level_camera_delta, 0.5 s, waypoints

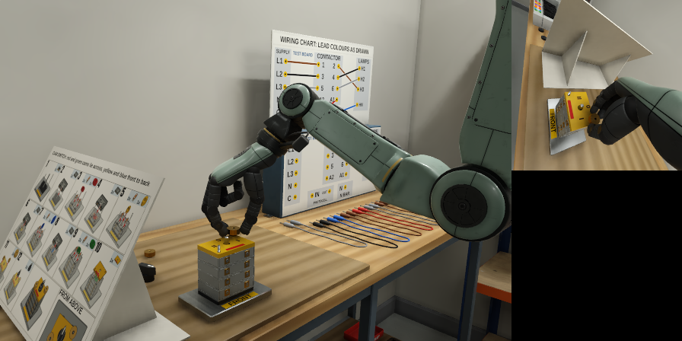R -36 257 768, 0 100 1, -100 0 -3, 21, tips 19 36 148, 30 77 150, 8 76 149, -13 52 68. Base. Camera 399, 0 19 98, 100 -2 0

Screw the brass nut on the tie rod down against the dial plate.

R499500500499420499481t501514497i499493498m500494498r500497507 B500500500
